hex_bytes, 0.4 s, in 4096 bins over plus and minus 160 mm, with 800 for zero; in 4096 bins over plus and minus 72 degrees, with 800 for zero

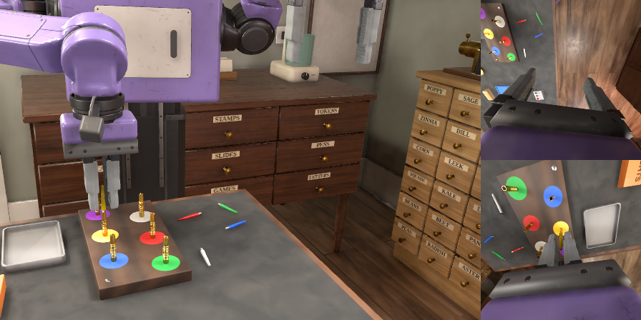R -182 300 604, 0 100 0, -93 0 -37, 16. L 128 88 661, 0 100 0, 97 0 22, 94. Camera 1179, 2 36 93, 100 -5 0

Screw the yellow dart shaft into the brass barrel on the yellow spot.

7FF8038047FE8003B4FF7800800800800800800000
